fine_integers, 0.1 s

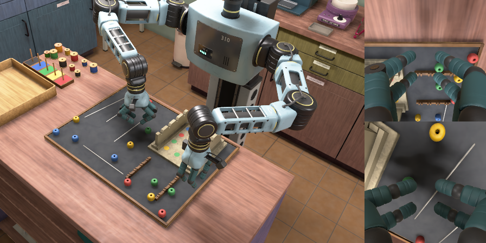R 456 -80 55, 7 14 -99, 55 -83 -8, 21, tips 18 -17 109, 19 19 109, -19 20 109, -19 -20 109. L 558 235 101, 0 0 -100, 100 0 0, 26, tips 19 21 131, 19 -21 131, -19 -21 131, -19 21 131. Base. Camera 1174 576 949, -62 -41 -67, -61 79 8
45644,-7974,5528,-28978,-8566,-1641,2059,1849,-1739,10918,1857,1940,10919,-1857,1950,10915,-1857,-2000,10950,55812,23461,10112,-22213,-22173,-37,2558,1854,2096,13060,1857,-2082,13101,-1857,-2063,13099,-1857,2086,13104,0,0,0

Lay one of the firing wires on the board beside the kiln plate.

46327,-9397,5468,-30540,-4254,-743,1313,1849,-1322,10916,1857,1442,10892,-1857,1436,10899,-1857,-1446,10950,55794,23462,10116,-22217,-22178,-24,2582,1854,2165,13045,1857,-2109,13103,-1857,-2075,13122,-1857,2097,13103,3,-2,0
